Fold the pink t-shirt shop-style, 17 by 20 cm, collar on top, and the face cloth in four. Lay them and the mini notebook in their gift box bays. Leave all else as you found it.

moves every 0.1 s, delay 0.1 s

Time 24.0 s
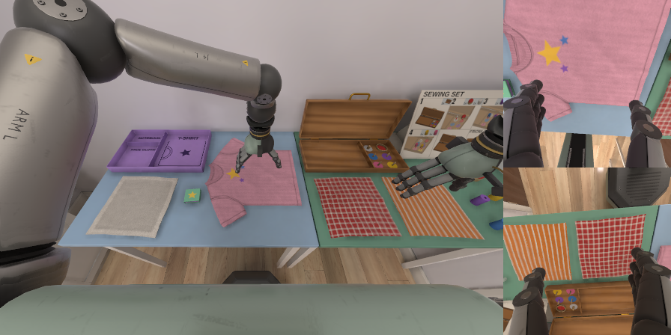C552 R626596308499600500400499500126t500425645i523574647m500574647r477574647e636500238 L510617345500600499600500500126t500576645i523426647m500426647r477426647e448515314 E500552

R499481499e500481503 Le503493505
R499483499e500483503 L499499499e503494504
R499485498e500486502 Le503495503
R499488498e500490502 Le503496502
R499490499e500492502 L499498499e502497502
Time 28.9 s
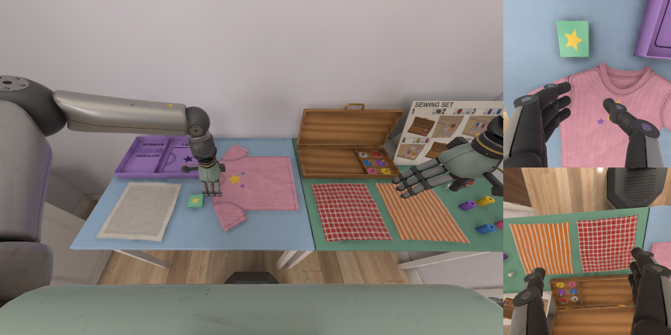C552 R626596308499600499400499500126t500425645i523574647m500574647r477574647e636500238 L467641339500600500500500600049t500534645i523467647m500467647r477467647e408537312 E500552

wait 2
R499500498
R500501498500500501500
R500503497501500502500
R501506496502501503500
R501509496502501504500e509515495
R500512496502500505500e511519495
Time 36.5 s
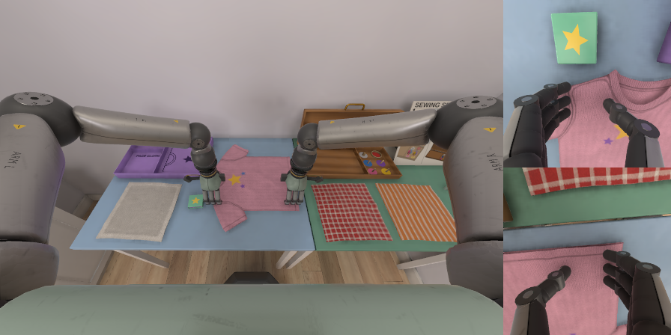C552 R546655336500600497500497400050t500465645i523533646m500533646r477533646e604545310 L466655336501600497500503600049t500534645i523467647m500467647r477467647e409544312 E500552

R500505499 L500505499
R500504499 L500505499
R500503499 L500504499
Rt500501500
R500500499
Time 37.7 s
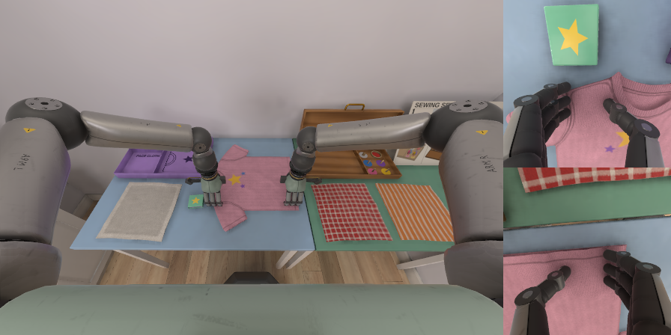C552 R546658337500600497500497400049t500466645i523533646m500533646r477533646e603547311 L466658336500600497500503600049t500534645i523467647m500467647r477467647e409547313 E500552

R500503498 Lt500501500
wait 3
Rt500501500i500499500m500499500r500499500 Lt500499501i500502500m500502500r500502500
Rt500505500i500495500m500495500r500495500 Lt500496501i500505500m500505500r500505500
hold
Ri500495500m500495500r500495500 Lt500495500i500505500m500505500r500505500
Rt500505500i500495500m500495500r500495500 Lt500494500i500505500m500505500r500505500
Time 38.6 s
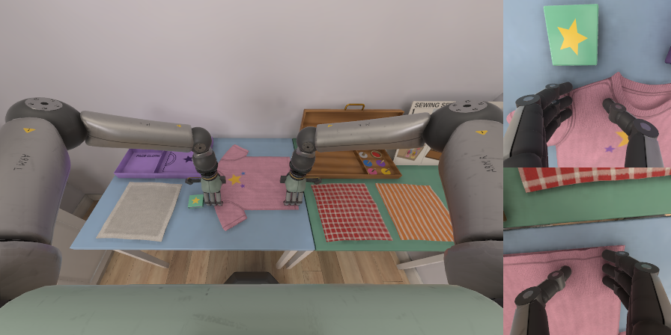C552 R546658337500600498500498400044t500467645i523529647m500529647r477529647e603547311 L466658337501600497500503600044t500533645i523471647m500471647r477471647e409546313 E500552

Rt500505500i500495500m500495500r500495500 Li500505500m500505500r500505500
Ri500495500m500495500r500495500 Lt500494500i500505500m500505500r500505500
Rt500505500i500495500m500495500r500495500 Lt500494500i500505500m500505500r500505500
Rt500505500i500495500m500495500r500495500 Lt500494500i500505500m500505500r500505500
Ri500495500m500495500r500495500 Lt500494500i500505500m500505500r500505500
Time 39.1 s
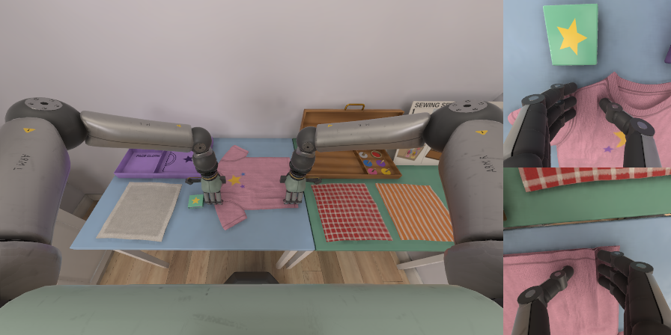C552 R546658337500600498500498400034t500471645i523523646m500523646r477523647e603547311 L467658337501600497500503600031t500527645i523478647m500478647r477477647e409546313 E500552

Rt500505500i500495500m500495500r500495500 Lt500494500i500505500m500505500r500505500
Rt500505500i500495500m500495500r500495500 Lt500494500i500505500m500505500r500505500
Ri500495500m500495500r500495500 Lt500495500i500505500m500505500r500506500
Rt500505500i500495500m500495500r500495500 Lt500495500i500505500m500505500r500506500
Ri500495500m500495500r500495500 Lt500495500i500505500m500505500r500506500
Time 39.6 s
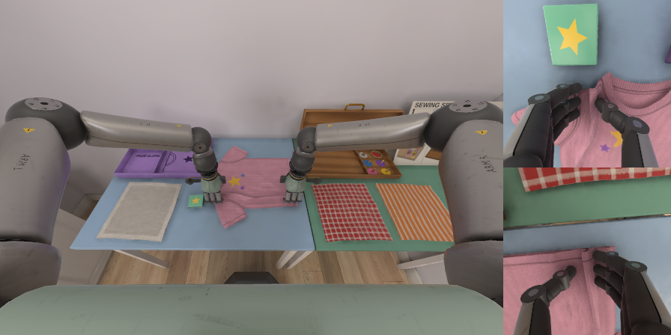C552 R546658337500600497500497400023t500475645i523516646m500516647r477516647e603547311 L467658337501600497500503600018t500520645i523485647m500484647r477484647e409546313 E500552

Rt500504500i500495500m500495500r500495500 Lt500495500i500505500m500506500r500506500
Rt500504500i500495500m500495500r500495500 Lt500495500i500505500m500506500r500506500
Rt500504500i500495500m500495500r500495500 Lt500495500i500506500m500506500r500506500
Rt500504500i500495500m500495500r500495500 Lt500495500i500506500m500506500r500506500
Rt500504500i500495500m500495500r500495500 Lt500495500i500506500m500506500r500506500
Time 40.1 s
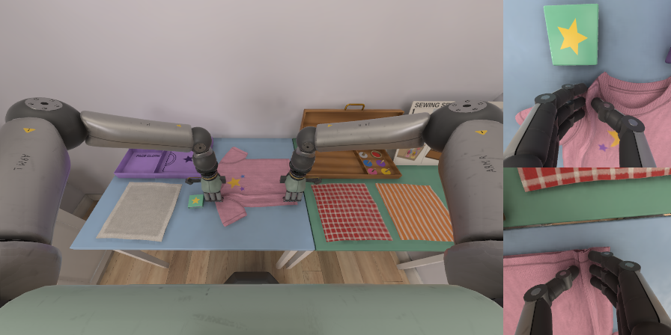C552 R546658336500600497500497400012t500479644i523509647m500509647r477510647e603547311 L467658337501600497500503600005t500514645i523492647m500492647r477492647e409546313 E500552

Rt500504500i500495500m500495500r500495500 Lt500495500i500506500m500507500r500507500
Ri500495500m500495500r500495500 Lt500499499i500504499m500505499r500504499
Rt500504501i500495500m500495500r500495500 Lt500489495i500506497m500508496r500507497
Ri500495500m500495500r500495500 Lt500478489i500511494m500513493r500511494
Rt500504500 Lt500471484i500514493m500517491r500515492
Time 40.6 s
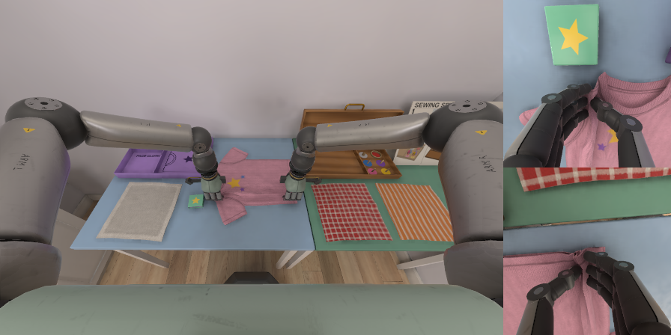C552 R546658336500600497500497400004t500483645i523503647m500505647r477503647e603547311 L467658337501600497500503600001t500513645i523498646m500495648r477498647e409547313 E500552

Rt500509497i500495498m500493497r500495498 Lr500513493
Rt500519491i500490495m500487494r500490495
Rt500527486i500486493m500483491r500486492
Ri500489494 L499502499
Rr500491495
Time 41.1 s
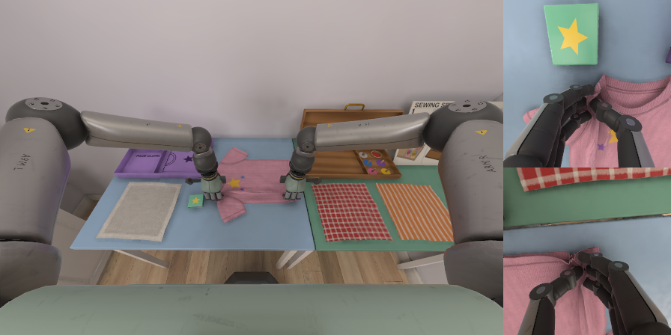C552 R546658336499600497500497400001t500486644i523494643m500504647r477496645e603547311 L467658337501600497500503600001t500512645i523501645m500493648r477502645e409546313 E500552

hold
hold
Ri500499500
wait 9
R501500499 L499498499
R501496499 L499495499
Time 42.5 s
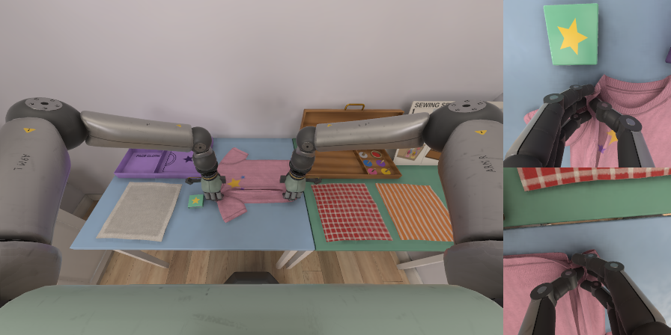C552 R546657336499600496501496400001t500487644i523488641m500506648r477494643e603547311 L467657337501600497500503600001t500512645i523501645m500493648r477503644e409546313 E500552

R501491499 L499490499t500473485
R501487499m500480491 L499486499i500509495
R500484500e499489500 L499484499r500508496
R500483501 L499483500
R500483501 L499483501
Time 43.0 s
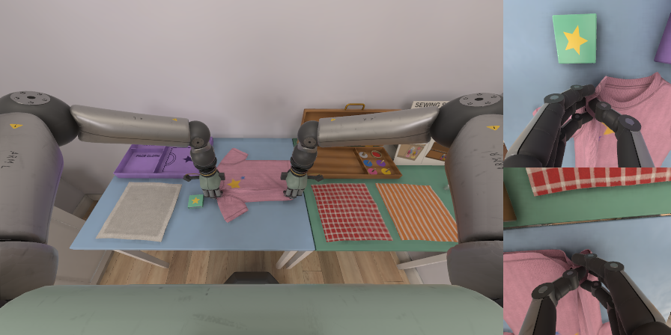C552 R546651337500600496500496400000t500490643i523488641m500507649r477494643e604542310 L466651337501600497500503600001t500511645i523502644m500492648r477505644e408542312 E500552

R500483501501500500500 L499482501
R500483502 L499482502e501487499
R501483502 L499483502501500501500
R501482503501500499500 L499483503
R501483503 L499483503501500500500
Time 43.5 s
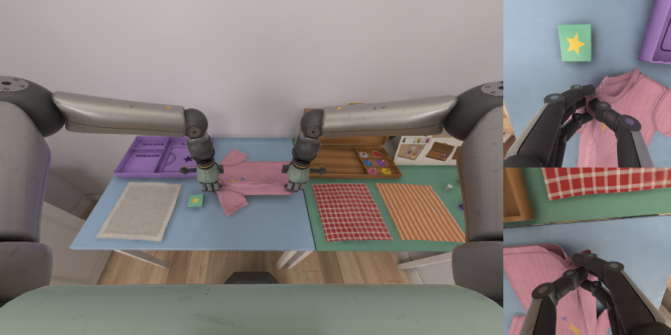C552 R546641338500600498501498400000t500490643i523488641m500507649r477494643e605537309 L466641338500600498500502600001t500511645i523502644m500492648r477505644e407536311 E500552

R501483504501500500500 L499483504
R501484504 L499483504501500500500
R501484504501500500500 L500484504
R501486504 L499486503501499500500
R501489503501501500500 L499489503
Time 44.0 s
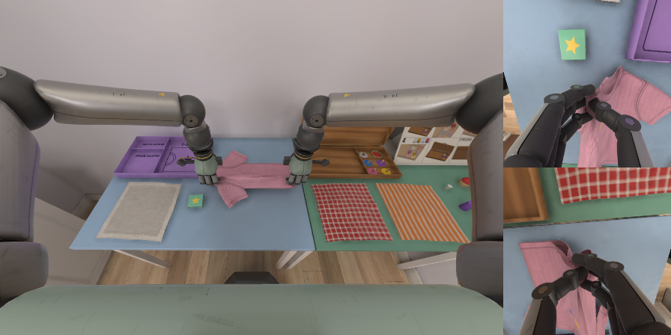C552 R546633341500600499501499400000t500490643i523488641m500507649r477494643e605533308 L466633341500600499500501600001t500511645i523502644m500492648r477505644e406531310 E500552

R501491502 L499492503501500500500
L500496501
hold
R500500499
hold
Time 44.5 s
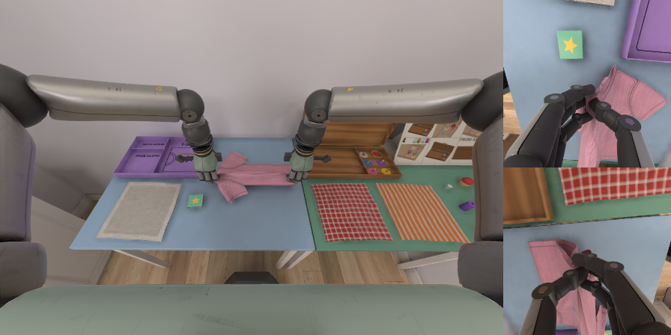C552 R546631342500600500500500400000t500490643i523488641m500507649r477494643e606532307 L466631342500600500500500600001t500511645i523502644m500492648r477505644e406530309 E500552

hold
hold
hold
hold
hold
R501495499 L499495499
